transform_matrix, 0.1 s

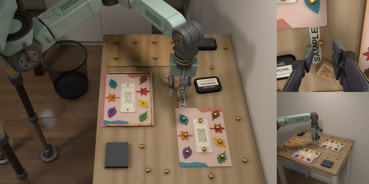R 744 -58 55, -1 0 -100, -100 5 1, 34. Base. Camera 602 -820 1016, 0 61 -79, 100 0 0
matrix: -0.050 -0.999 -0.013 0.744 -0.999 0.050 0.004 -0.058 -0.004 0.013 -1.000 0.055; gripper: 0.034
base: 0.000 0.000 0.000

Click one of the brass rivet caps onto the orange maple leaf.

matrix: -0.050 -0.999 -0.001 0.749 -0.999 0.050 0.001 -0.061 -0.001 0.001 -1.000 0.045
